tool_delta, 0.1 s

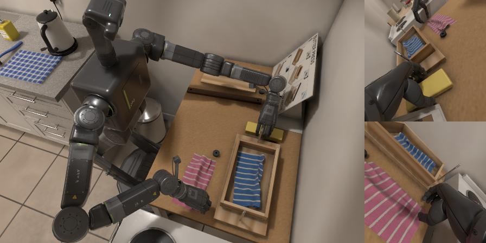R -5 1004 324, 0 100 0, 98 0 -19, 34, tips 15 22 124, 21 71 125, 4 71 126, -13 72 122, -28 74 109. L 303 1002 665, 0 100 0, 38 0 93, 66, tips 15 -7 125, 21 -88 126, 4 -88 125, -13 -89 122, -28 -89 109. Base. Camera 1045, -5 81 58, 100 6 0

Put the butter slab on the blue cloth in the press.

R500500500t500500500i500500500m500500500r500500500l500500500 L499500515500500500492t500492500i499504500m500503500r500502500l500500500 B500500500
